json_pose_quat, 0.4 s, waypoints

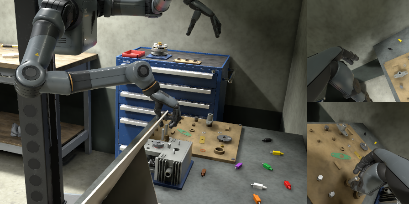R 487 -286 64, 0 1 -100, 99 12 0, 18, tips 17 30 124, 25 64 124, 6 64 125, -13 40 67. L 606 -12 363, 0 0 -100, -100 0 0, 96, tips 17 13 122, 29 -106 123, 6 -107 125, -18 -107 121. Base. Camera 523 -1417 522, -7 95 -32, 99 9 4
{"right": {"position": [0.487, -0.286, 0.064], "rotation": [0.001, -0.662, -0.749, -0.004], "gripper": 0.018, "thumb": [0.017, 0.030, 0.124], "index": [0.025, 0.064, 0.124], "middle": [0.006, 0.064, 0.125], "ring": [-0.013, 0.040, 0.067]}, "left": {"position": [0.606, -0.012, 0.363], "rotation": [0.000, 0.707, -0.707, 0.000], "gripper": 0.096, "thumb": [0.017, 0.013, 0.122], "index": [0.029, -0.106, 0.123], "middle": [0.006, -0.107, 0.125], "ring": [-0.018, -0.107, 0.121]}, "base": [0.000, 0.000, 0.000]}

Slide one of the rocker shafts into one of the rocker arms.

{"right": {"position": [0.487, -0.286, 0.062], "rotation": [0.000, -0.664, -0.748, -0.005], "gripper": 0.011, "thumb": [0.017, 0.035, 0.124], "index": [0.025, 0.061, 0.124], "middle": [0.006, 0.059, 0.125], "ring": [-0.013, 0.041, 0.067]}, "base": [0.000, 0.000, 0.001]}
